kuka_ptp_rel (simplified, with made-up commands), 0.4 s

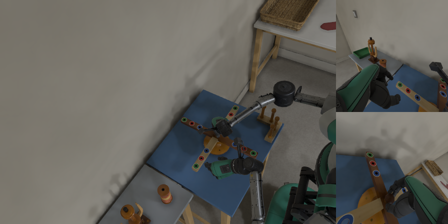R joints 92 12 -87 72 51 -106 114, 598 -67 119, 0 0 -100, 51 -86 0, 23, tips 13 26 125, 24 64 126, 6 64 125, -10 42 56, -22 42 51. L joints 88 60 -75 130 41 -82 128, 534 146 233, 45 -45 -77, -71 -71 0, 28, tips 16 -17 125, 16 -77 126, 7 -43 74, -10 -40 66, -21 -39 59. Torso joints 230. Base. Camera 314 674 1401, 36 -48 -80, -89 -43 -15

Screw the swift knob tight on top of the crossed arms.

R: PTP_REL {A1 -0.19, A2 -0.65, A3 0.34, A4 -1.02, A5 -0.05, A6 -0.83, A7 1.57}
R: GRIP(29.2)
R: SET_thumb({thumb_x -1.0, thumb_y -8.0, thumb_z 0.7})
R: SET_index({index_x 0.5, index_y 6.0, index_z 0.7})
R: SET_middle({middle_x 0.0, middle_y 6.2, middle_z 1.0})
R: SET_ring({ring_x 0.1, ring_y -1.2, ring_z 0.7})
L: PTP_REL {A1 -0.02, A2 0.12, A3 0.02, A4 0.09, A5 0.01, A6 0.05, A7 0.01}
L: GRIP(27.9)
